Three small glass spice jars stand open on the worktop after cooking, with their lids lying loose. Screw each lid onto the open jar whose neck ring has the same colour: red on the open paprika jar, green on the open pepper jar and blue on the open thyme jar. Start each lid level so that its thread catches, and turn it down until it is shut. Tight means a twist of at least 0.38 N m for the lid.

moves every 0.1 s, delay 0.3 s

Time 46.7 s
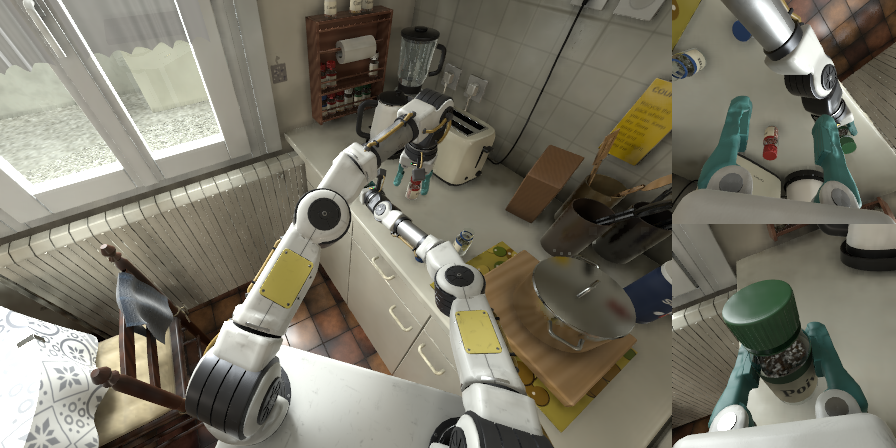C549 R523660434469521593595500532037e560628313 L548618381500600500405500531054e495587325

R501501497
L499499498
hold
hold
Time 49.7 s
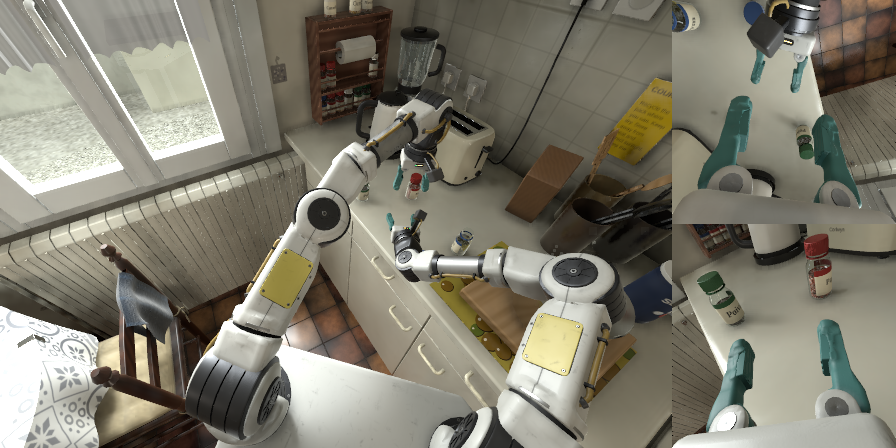C549 R554655386512521597599500487056e594594297 L547618381500600499400500508054e494587326

R536495457500522500500 L515543483
R537495456501522499500 L517549481500498499500
R537496456501522499500 L519552480
R536496457501521500500 L519551480
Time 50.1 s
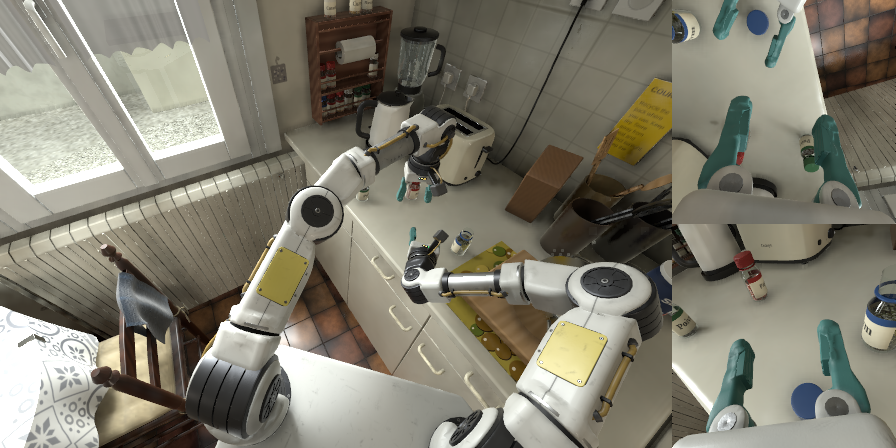C549 R569654369540522589591500459056e599592291 L552630376499600500400499507054e490587328

R534496458501520500500e509498486 L519549481500499500500
R529496464500518500500 L516541483
R523496471500515500500 L512533487
R514496481501510500500 L507521491
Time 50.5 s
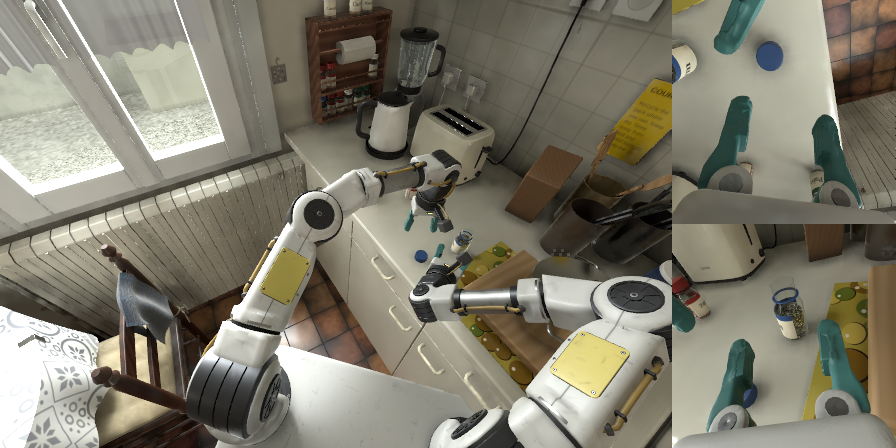C549 R583653351563521575577500436056e604591284 L560651369500600500400500505054e491593330

R506497491 L502510496
hold
L499499499
hold
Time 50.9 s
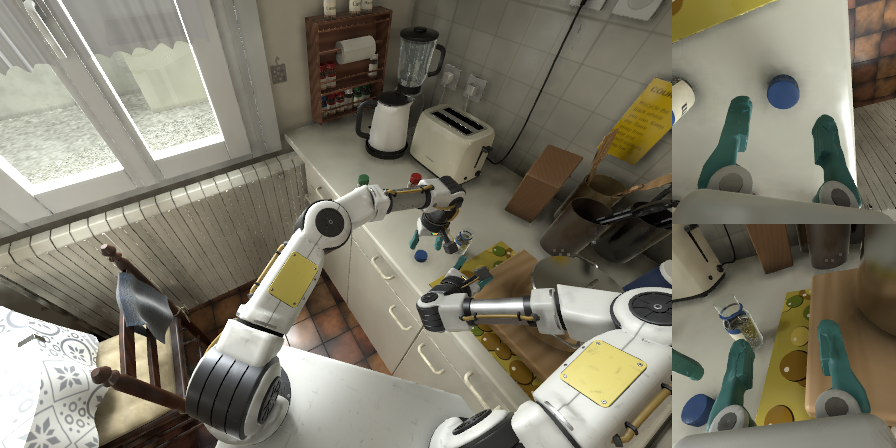C549 R590652343573521565567500425056e606590281 L563661365499600500400499505054e494597330

L499500499
L498507499
L498516500
L498521500
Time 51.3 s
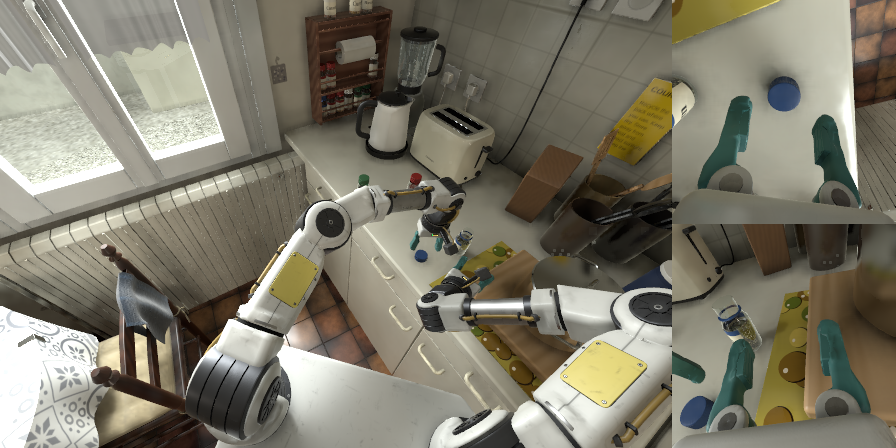C549 R590652343573521565566500425056e606591281 L564661365500600500400500505054e494597330

L499521499
L499518499
L499514499
L498507499
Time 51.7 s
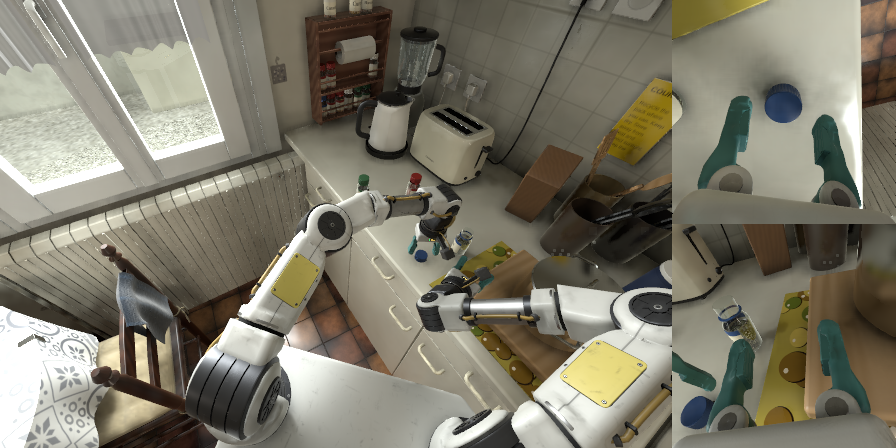C549 R590652343573521565566500425056e606591281 L563669365500600500400500505054e495601330

hold
hold
L499499499500499499460
L499499499500499500460
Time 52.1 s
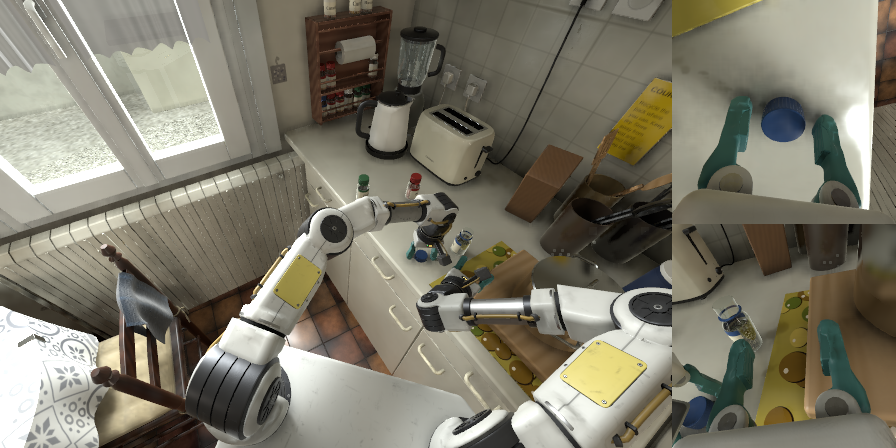C549 R590652343573521565566500425056e606591281 L563673365499600500400500505054e495603330

L499499499500500500460
L499499499500500500460
L499499499500500500490
L499499500500500500490
L499499500500500500490
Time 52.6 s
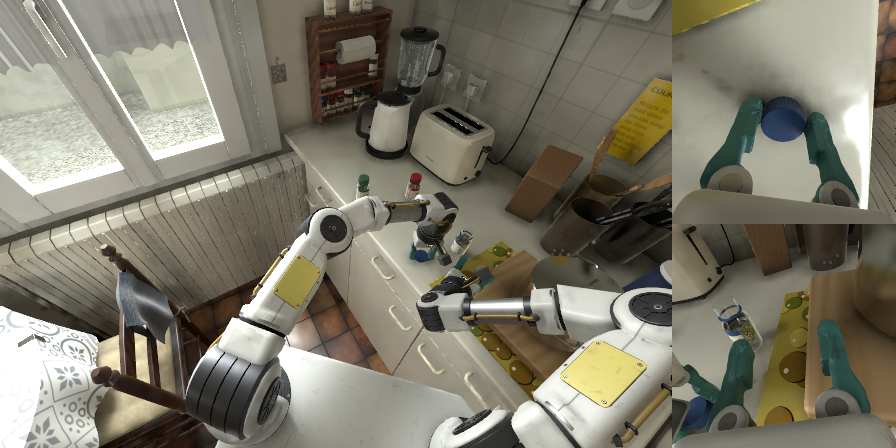C549 R590652343573521565566500425056e606591281 L563673365500600500400500504034e495603330

hold
hold
hold
hold
hold
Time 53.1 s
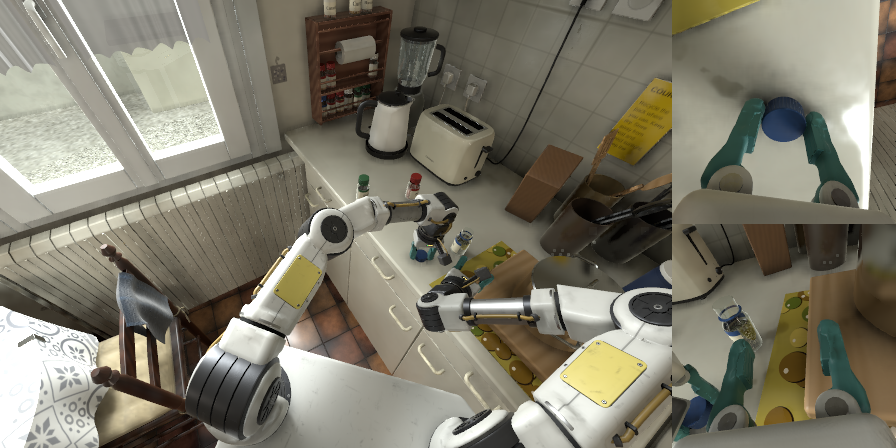C549 R590652343573521565566500425056e606591281 L564673366500600500400500504034e495603330

hold
L498498500
hold
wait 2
R495502513 L499486499501492499500
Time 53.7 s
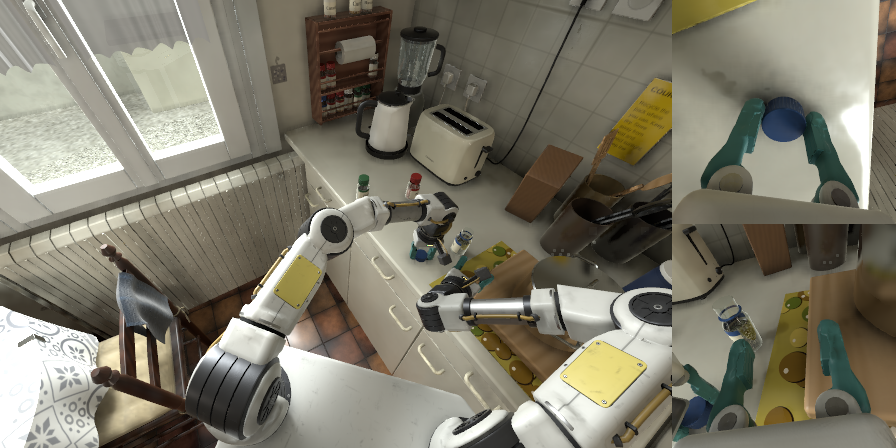C549 R590652343573521565566500425056e606591281 L563672366500600500400500504034e495603330

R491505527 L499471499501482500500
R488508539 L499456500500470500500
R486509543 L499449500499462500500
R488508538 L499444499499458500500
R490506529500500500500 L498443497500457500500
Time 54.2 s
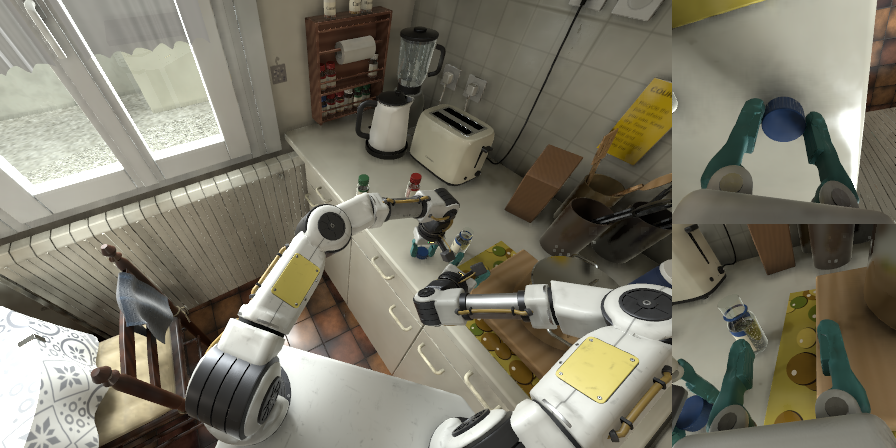C549 R589654350573521565566500425056e603595287 L563665366500600501401500488034e494598330

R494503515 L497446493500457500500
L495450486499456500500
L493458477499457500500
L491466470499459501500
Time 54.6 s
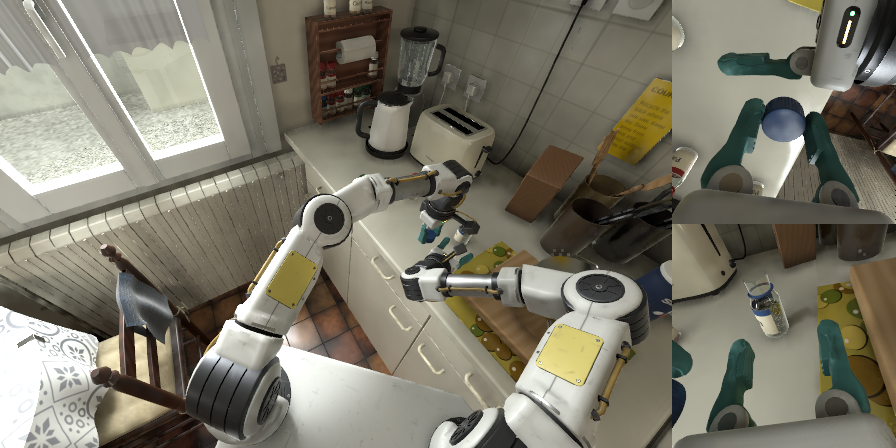C549 R585657363574521564566500425056e599599293 L564647366500600500419500442034e494590327

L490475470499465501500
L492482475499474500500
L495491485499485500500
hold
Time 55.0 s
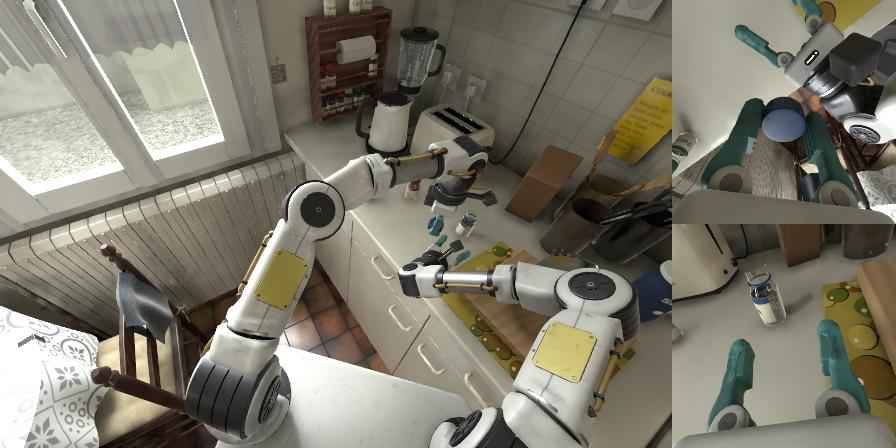C549 R585657365573521565566500425056e599600294 L561628357500600501471501404034e489575322

R499499500
L499499500
hold
R501499505500502500500
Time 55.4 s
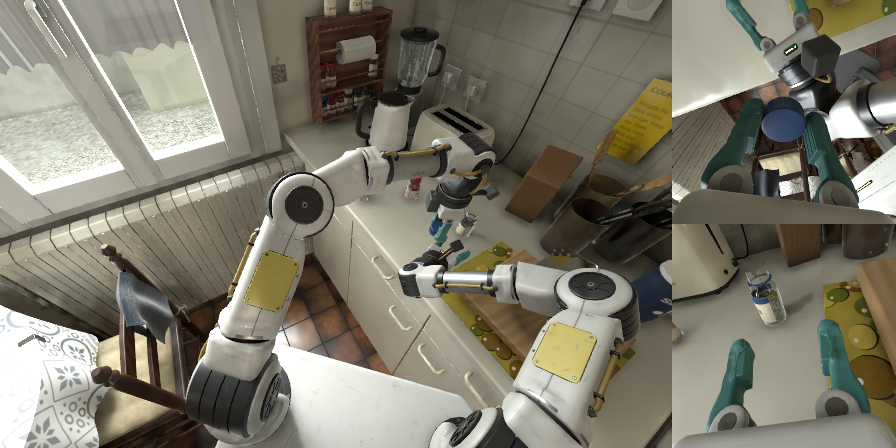C549 R585657365573521565566500425056e599600295 L560625352500600500490500401034e487572321

R506499517500505500500
R511499528500508500500
R515498536500511500500
R514498534500511500500
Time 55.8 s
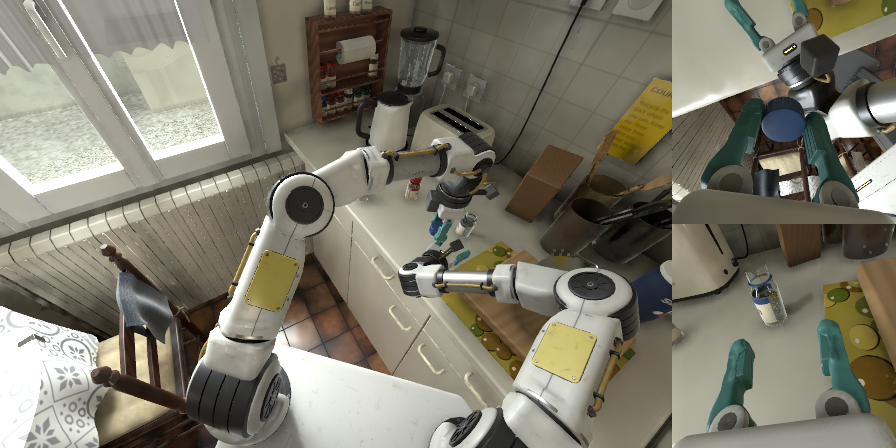C549 R585657366574521563565500424056e597601296 L560625352500600500489500401034e487573321

R511498529500509500500e487520513
R507498518500505500500e493517507
Re498512503
R500499501
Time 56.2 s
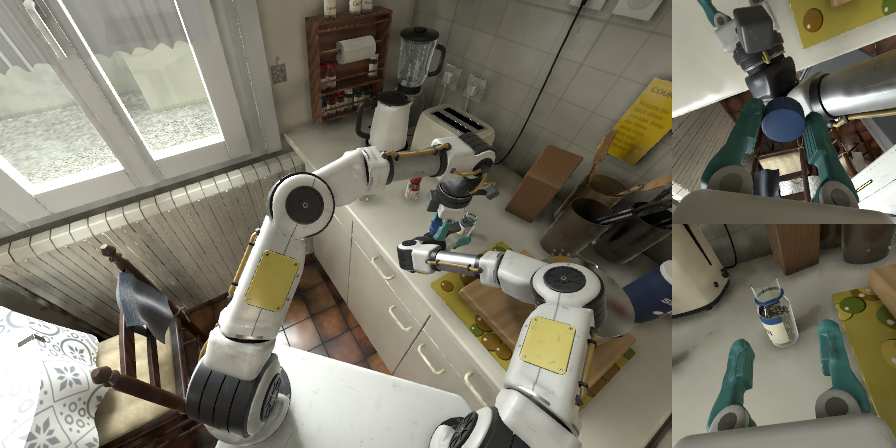C549 R591657380583521552553500415056e592607301 L560625352500600500489500401034e487572320

hold
hold
R509505505
R518512510
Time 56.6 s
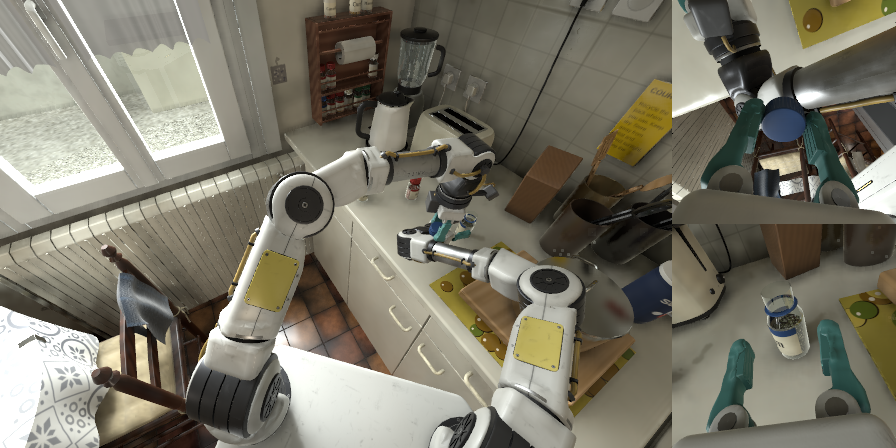C549 R592658383584521550551500414056e591611302 L560626352500600500489500401034e487573321

R525515513
R526514514
R523509513500500500500
R518504510
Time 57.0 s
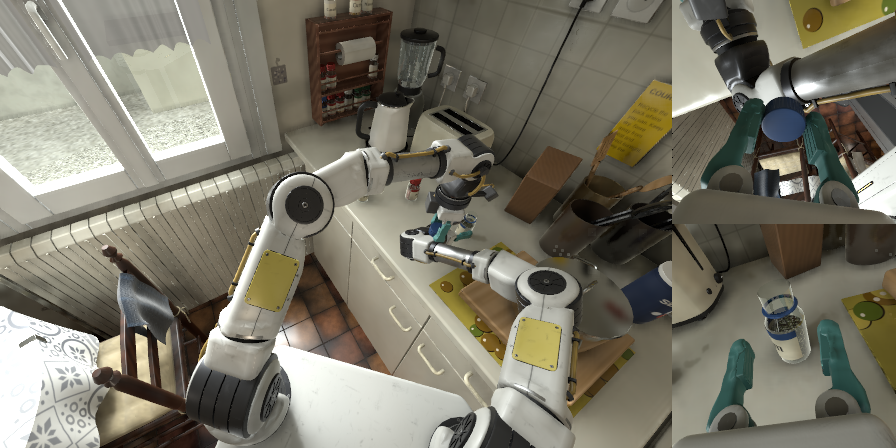C549 R597662386584521549551500414056e591613302 L560626352500600500489500401034e487573320

R510500506
hold
hold
R499499499500500500460
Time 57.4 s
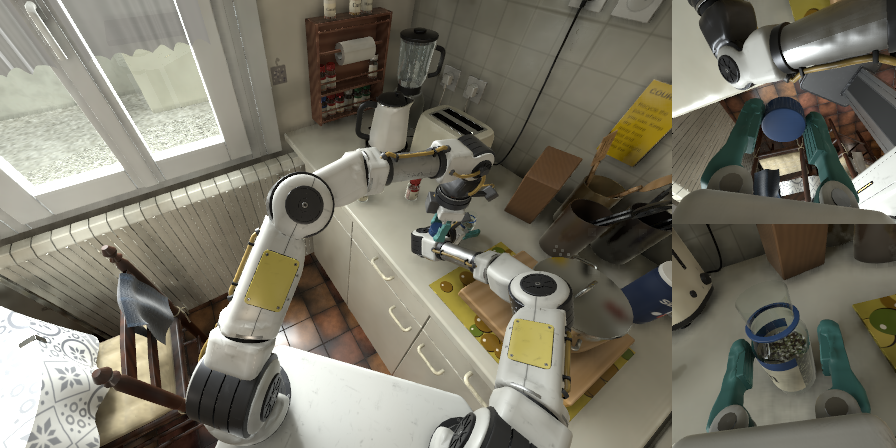C549 R605665391584521549550500414056e590616302 L560626352500600500489500401034e487573320

R499499499500500500460
R499499499500500500460
hold
R499498499500500499460
R499498499500500499490
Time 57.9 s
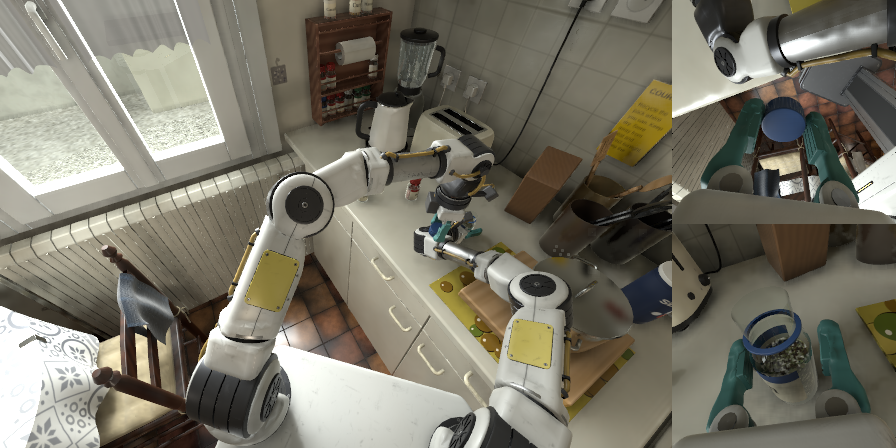C549 R606665392584521549551500414053e591616302 L560626352500600500489500401034e487573320

R499498499500500500490
R499499499500500500490
hold
hold
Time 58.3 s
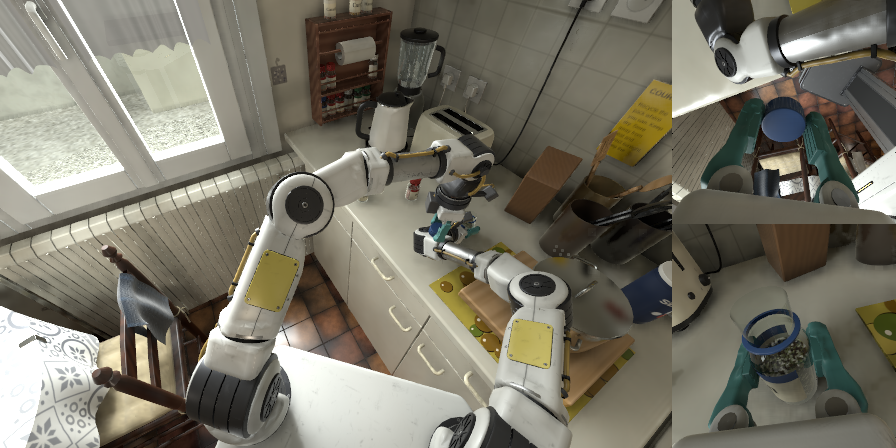C549 R606665391584521549551500414038e590616302 L560626352500600500489500401034e487573320

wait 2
R498486497
R494476493 L499497499
R484477480501499500500 L498484498
R473488467500498500500 L499470498
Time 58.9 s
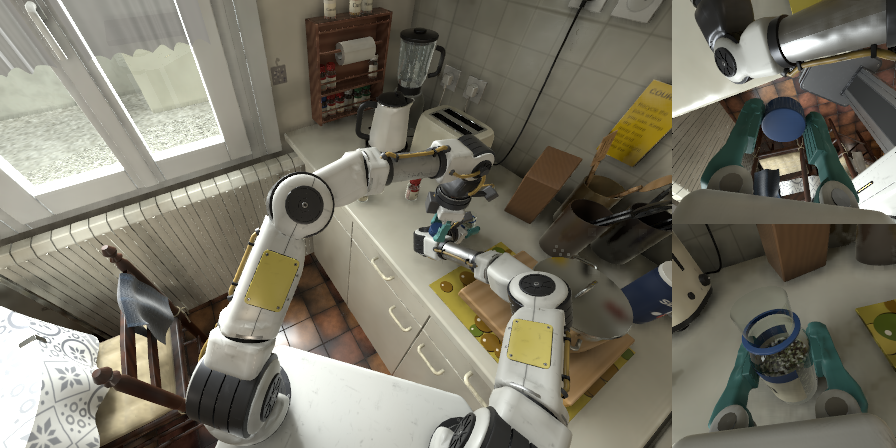C549 R606664391584521549551500414038e591615302 L560626352500600500489500401034e487573320

R466495459500497500500 L499459499
R465497457500498500500 L501460499
R465498457500498500500 L505481498
R465499458500498499500 L511509498
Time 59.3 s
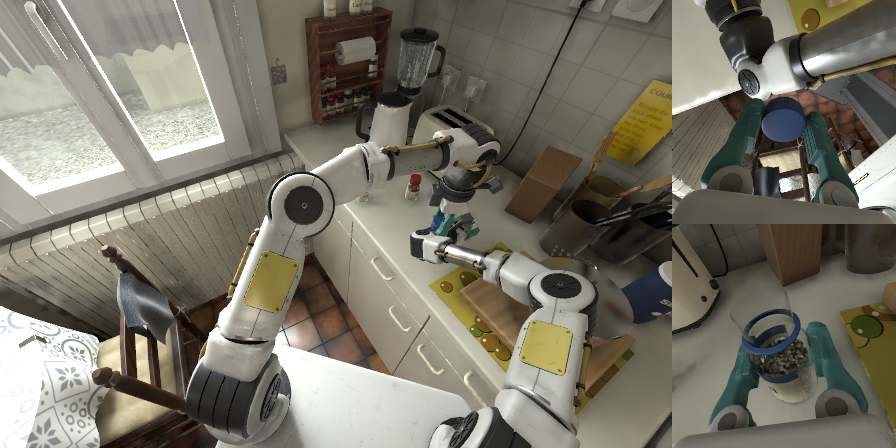C549 R599658383583521552553500415038e595610299 L560619352500600500489500401034e487571319

R465500458500498499500e498497501 L516534498
R467499460500498500500e492489505 L518547498
R473498467e489485507 L518552497501501499500
R480498476500499500500e487486508 L516549497501501499500
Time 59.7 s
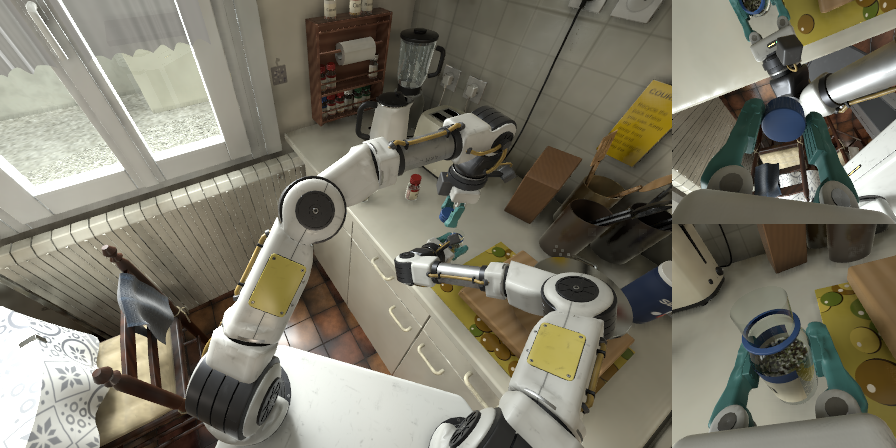C549 R585658366581521555556500417038e598607297 L563614352500600499489499401034e491572318

R488499486e490492506 L511542497
R495499494 L505531498
L501517498
L499506499
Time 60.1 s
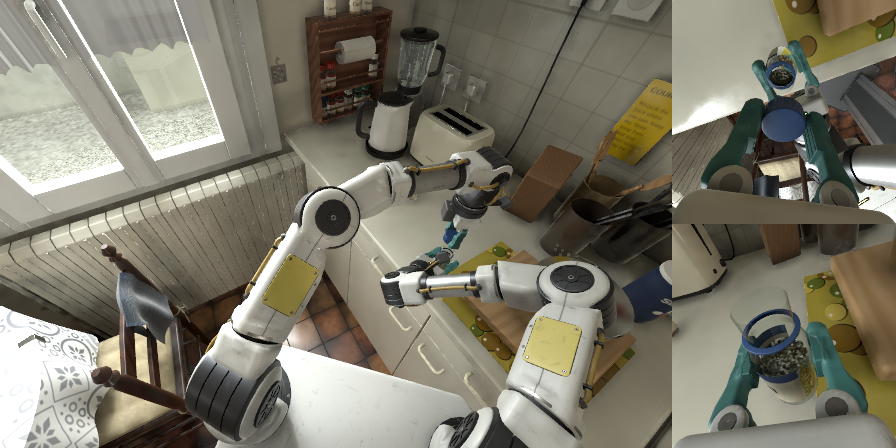C549 R575657354579521557559500419038e594601299 L571635351500600500488500401034e497581321

hold
hold
hold
L499502499
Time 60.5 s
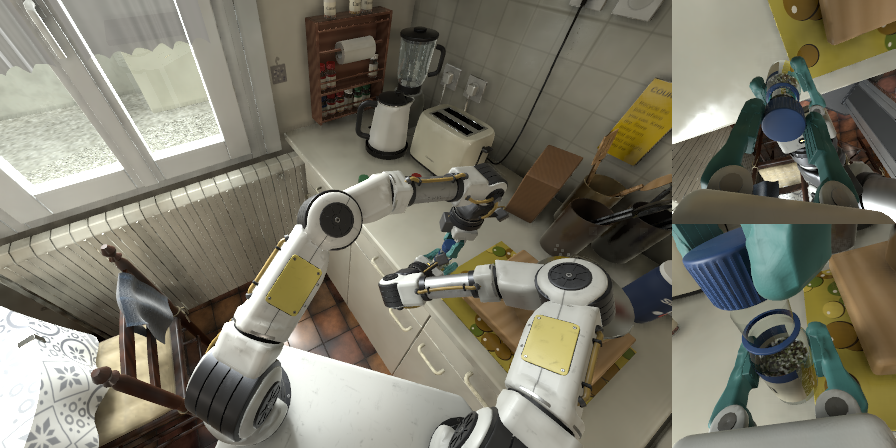C549 R575657354579521557558500419038e593600299 L571640351500600500488500401034e498582322

L499505499
L499505499
L498504499
L498504499
L498504499
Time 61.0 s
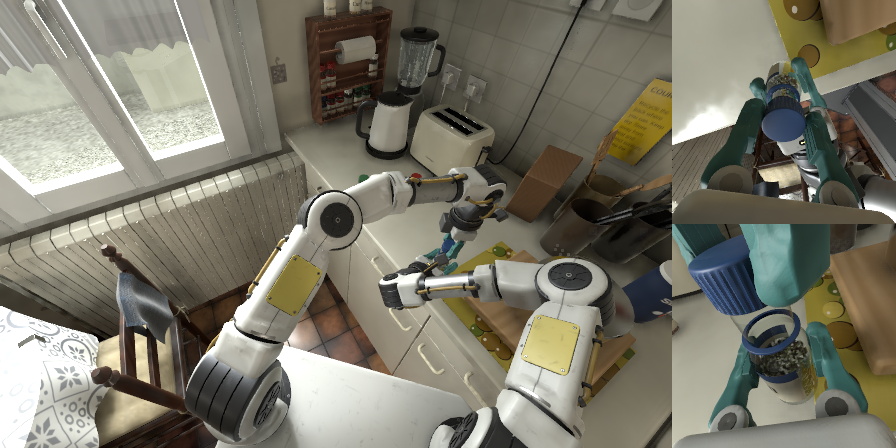C549 R575657354579521557558500419038e593600299 L571641351500600500488500401034e498583322

L499502499
hold
hold
hold
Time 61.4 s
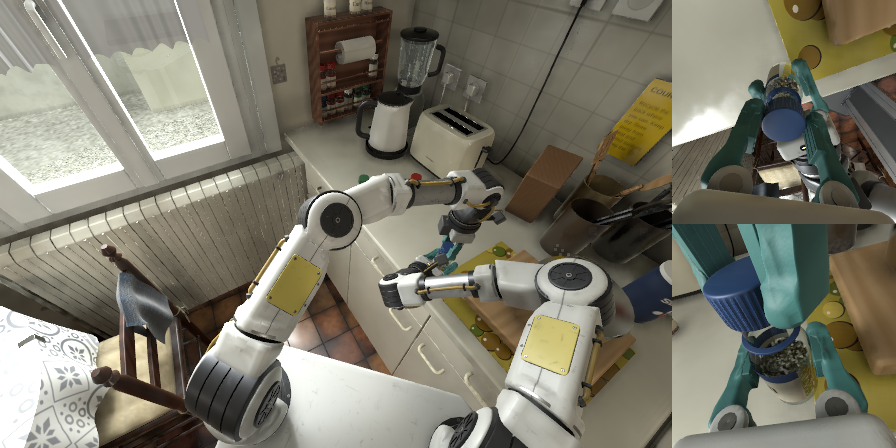C549 R575657354579521557558500419038e593600299 L571643351500600500488500401034e497583322

L499501499
L499504499
L499505499
L498505499500502500500
L498503499500513500500
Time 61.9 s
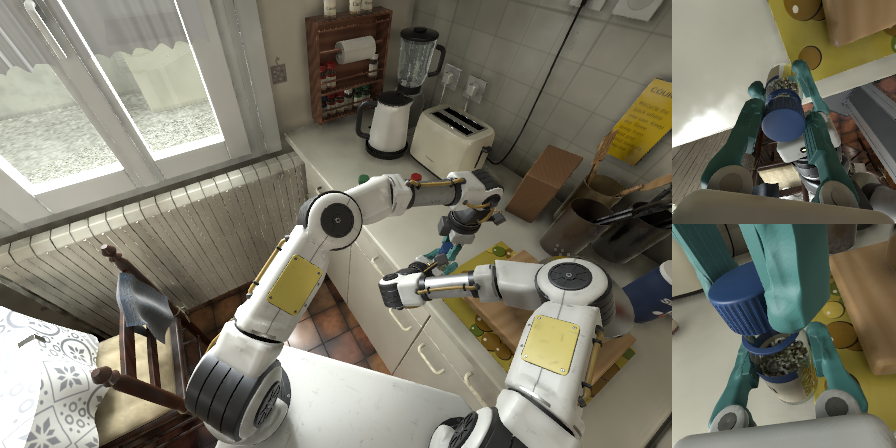C549 R575657354579521557558500419038e593600299 L571644351500600500488500401034e498583322

L499501499500528500500
L499500499500544500500
L499500499500554500500
L498500499500559500500
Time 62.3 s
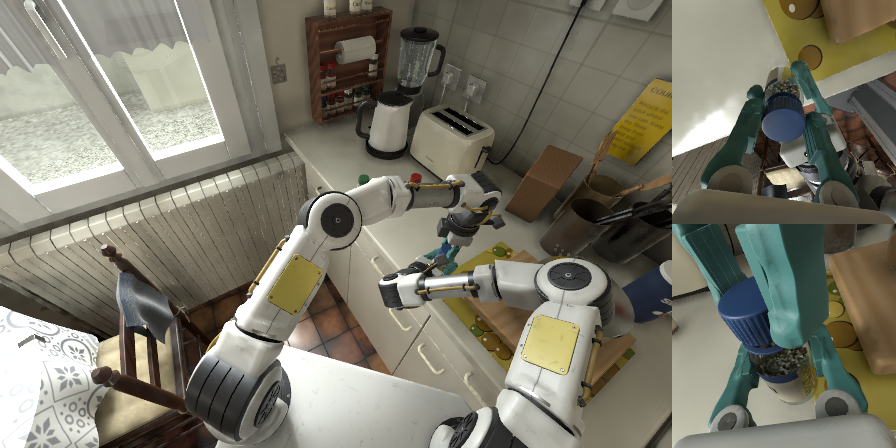C549 R575658354579521557558500419038e593600299 L571646351500600500471500404034e497585323

L498500500500560500500
L498500500500561499500
L499500500500561499500
L499500499501561499500
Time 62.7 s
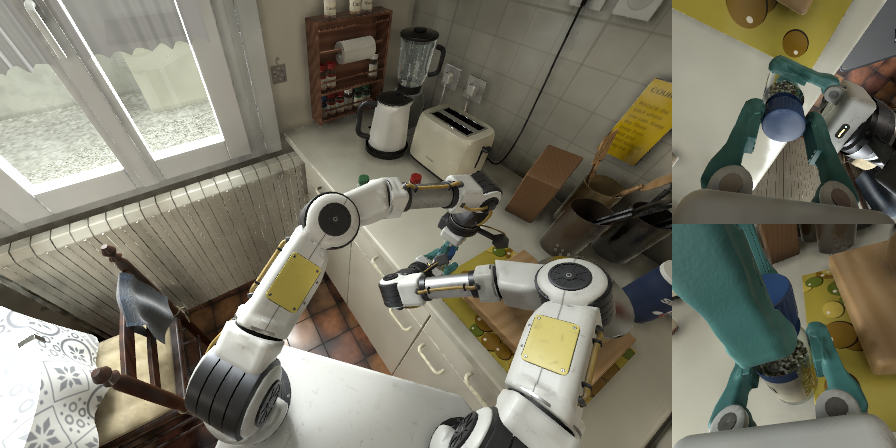C549 R575657354579521557558500419038e593600299 L571646351499600500413499451034e497587324

L499500499501562499500
L499500499500561499500
L499499500500560500500
L499499500500560499500
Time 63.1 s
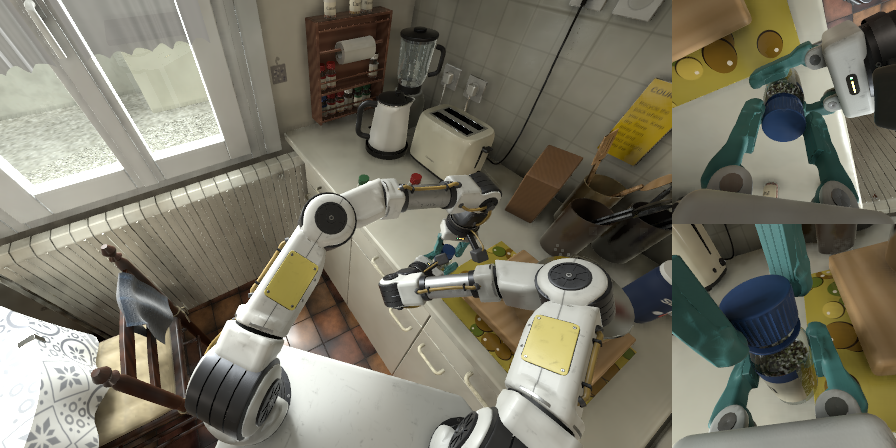C549 R575657354579521557558500419038e593600299 L571646351500600500406500533034e496589326

L500499499500561499500
L499499499500560499500
L499499499500560499500
L499499499500561499500
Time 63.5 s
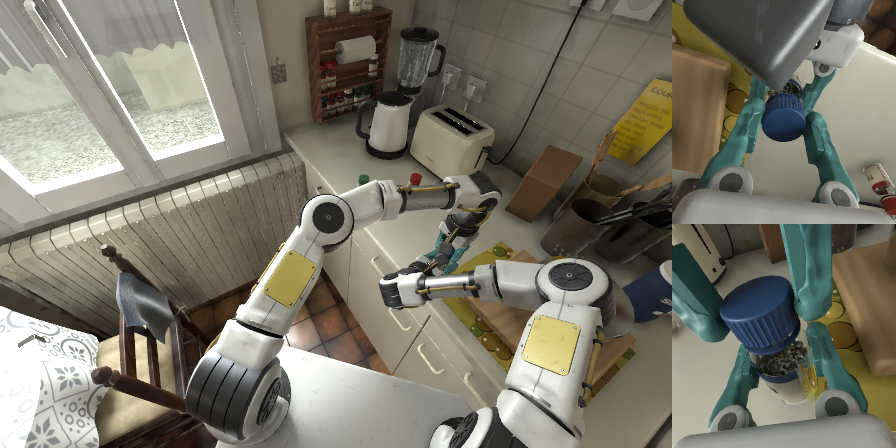C549 R576657354579521557558500419038e593600299 L571646351500600500461500592034e495592327

L500499499500561500500
L500499499500560500500
L500499498500561500500
R498499499500500499500 L499499498500560500500
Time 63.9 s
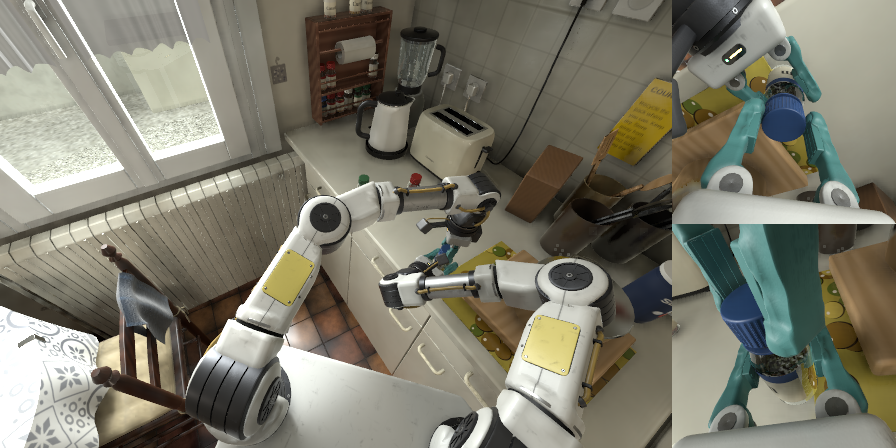C549 R576657354579521557558500419038e593600299 L571646351500600500542500591034e495594328

L499499498500560500500
L499499499499561500500
L499498499499560500500
L499498499500556500500
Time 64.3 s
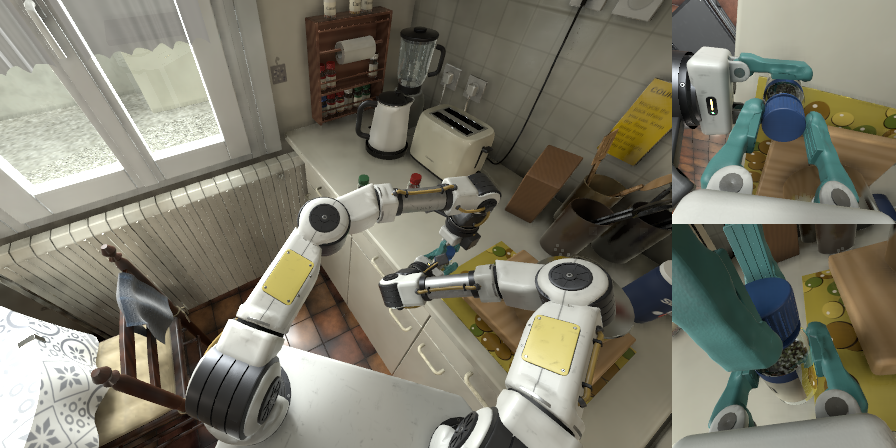C549 R575657354579521557558501419038e593600299 L571646351500600501595500531034e495595329

L499498499500549500500
L499498499500533500500
hold
L499499498
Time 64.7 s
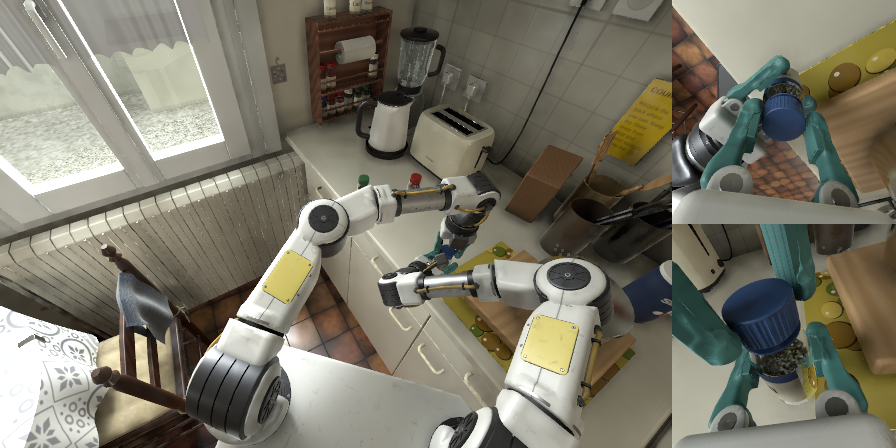C549 R575657353581521555557500417038e593601300 L571646351500600500591500458035e495597329

hold
hold
L499498499500502500520
hold
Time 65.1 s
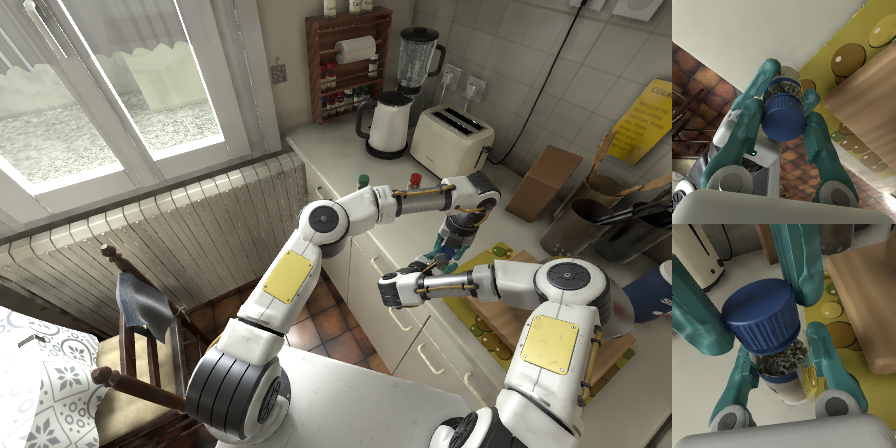C549 R575657353580521556557500418038e593601299 L571646351500600500585500447034e495597329

hold
hold
hold
hold
L499492499
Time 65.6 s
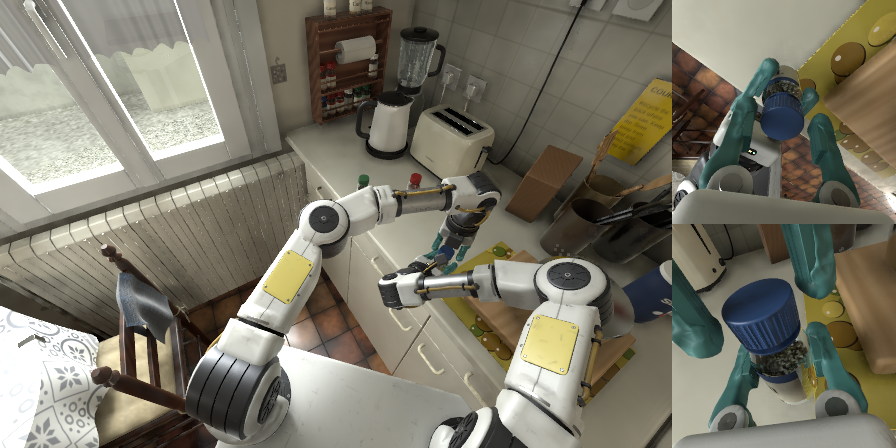C549 R575657354579521557558500419038e593600299 L571646351500600500584500446054e495597329

L499478499
R504499505e497496501 L499462499
R513499515500501500500e495489501 L498452499500499499500
R522498527500502500500e495490501 L496452502500495500500
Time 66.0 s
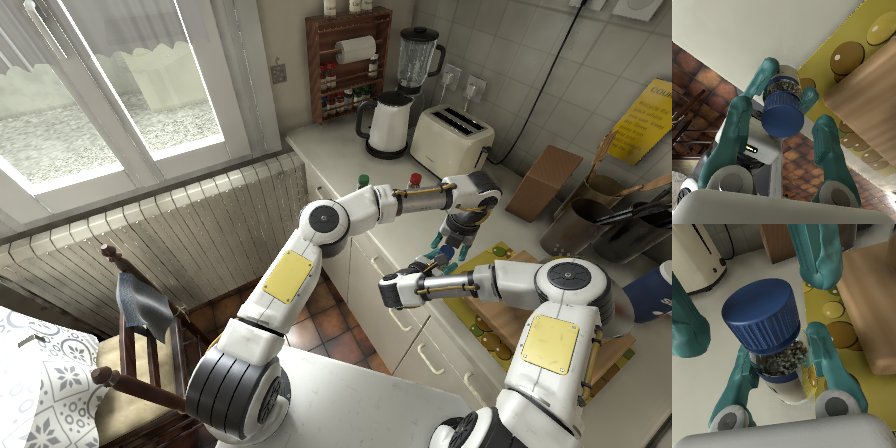C549 R575657354580521557558500419038e593600299 L571642351500600500584500446054e495596328

R528498535500503500500 L494461505500491500500
R531499539 L492473509500487500500
R532499540500502501500 L490481511500483500500
R532499540500502501500 L490487510500483500500
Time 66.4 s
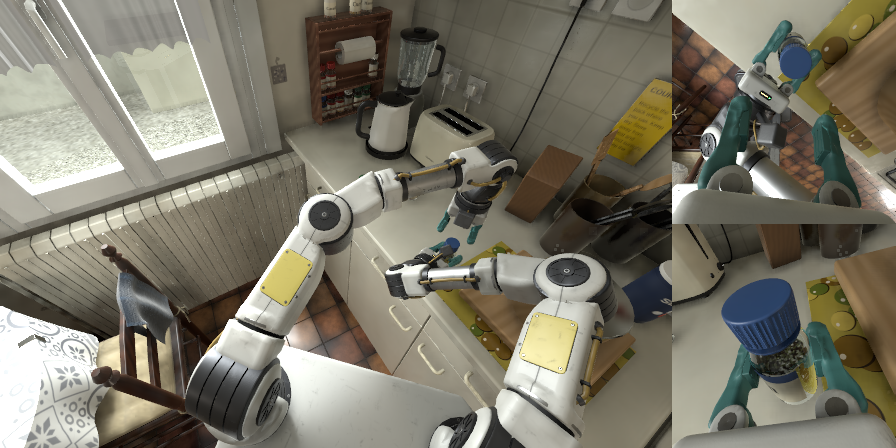C549 R583657363581520554556500417038e592597300 L570625352500600500587500451054e497589325

R532498540500502500500 L492491508500486500500
R530499537500502500500 L494494505501492500500
R527499534500502500500 L496497502501496500500
R521502526
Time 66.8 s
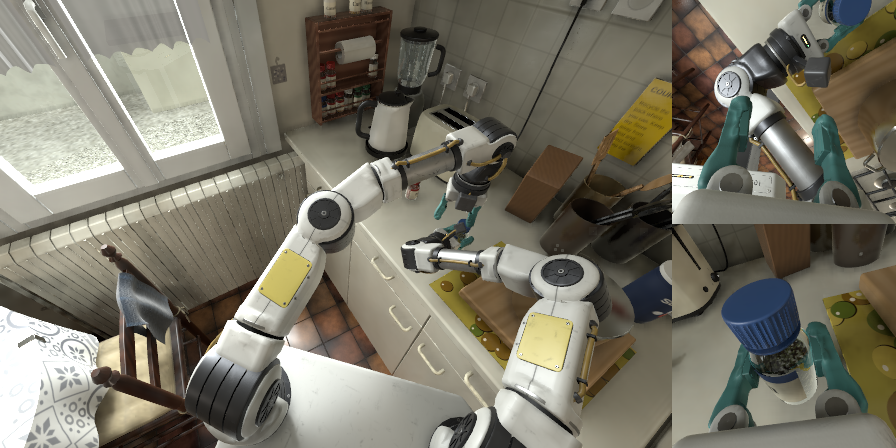C549 R597658380583521551552500415038e591600301 L567619356500600499596499471054e497587324

R512508515
R505513506
R501515501
R499513500500500500517
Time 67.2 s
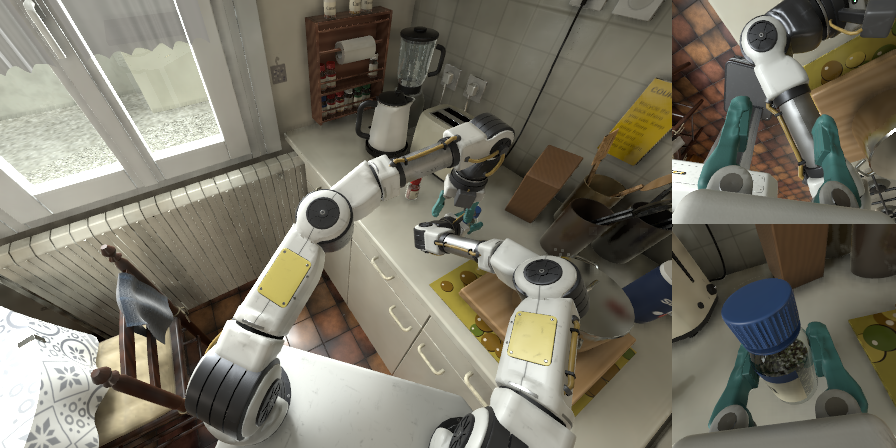C549 R606659390584521549550500414038e589605303 L566618357500600500597500474054e496586324

hold
hold
hold
hold
